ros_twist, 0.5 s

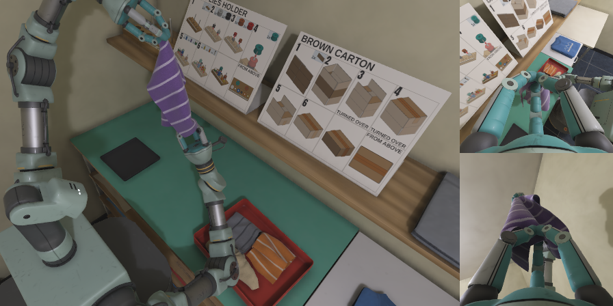R 480 129 462, -1 51 86, -26 83 -50, 0, tips 0 -5 147, 5 3 147, -7 9 148. L 460 179 710, 46 -70 -54, -57 -70 42, 0, tips 0 5 148, 6 -3 148, -8 -6 148. Base. Camera 47 -437 1043, 53 46 -71, 70 -71 6

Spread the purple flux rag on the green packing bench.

right_twist: {linear: {x: -0.004, y: -0.030, z: -0.006}, angular: {x: -0.25, y: -0.37, z: -0.50}}
right_gripper: {position: 0.041}
right_thumb: {thumb_x: 0.000, thumb_y: 0.000, thumb_z: 0.000}
right_index: {index_x: 0.000, index_y: 0.000, index_z: 0.000}
right_middle: {middle_x: 0.000, middle_y: 0.000, middle_z: 0.000}
left_twist: {linear: {x: 0.002, y: 0.023, z: -0.020}, angular: {x: -0.02, y: -0.01, z: -0.04}}
left_gripper: {position: 0.043}
left_thumb: {thumb_x: 0.000, thumb_y: 0.000, thumb_z: 0.000}
left_index: {index_x: 0.000, index_y: 0.000, index_z: 0.000}
left_middle: {middle_x: 0.000, middle_y: 0.000, middle_z: 0.000}
cmd_vel: {linear: {x: 0.000, y: 0.000}, angular: {z: 0.000}}
